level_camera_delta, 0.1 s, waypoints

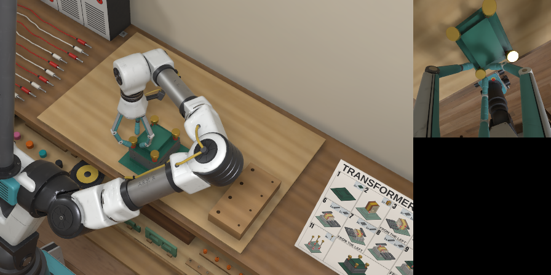R -119 1422 1033, 1 100 0, -13 0 -99, 37, tips 0 -30 199, 21 12 199, -12 16 197. Base. Camera 2343, 5 80 59, 100 -6 0

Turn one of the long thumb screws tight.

R499501501500500500519t500499501i505504500m478502503 B500499500
